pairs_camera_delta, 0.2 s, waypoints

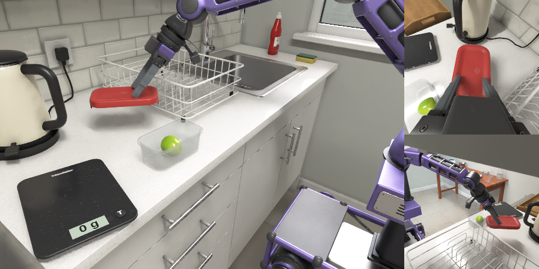R -171 -121 750, -61 74 29, -21 -50 84, 52. Camera 405, 5 -87 -50

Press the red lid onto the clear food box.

position x=+4 y=-10 z=-8 rotation rx=+0.1 ry=-8.0 rz=-4.2 grip=+3
